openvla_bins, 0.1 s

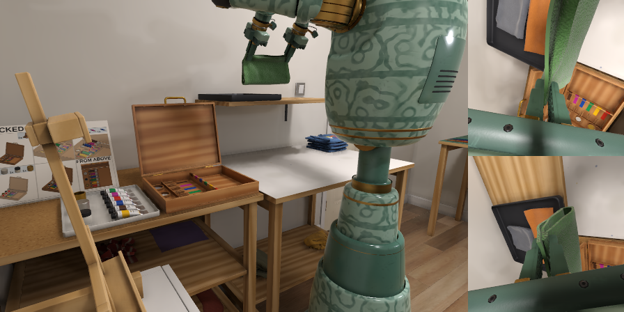R 243 -452 1325, -30 71 64, 46 70 -55, 11. L 61 -419 1206, -30 71 63, 46 69 -56, 8. Base. Camera 397, 0 -97 -23

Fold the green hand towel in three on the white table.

123 126 135 128 128 128 18 124 126 135 128 128 128 15 128 128 128
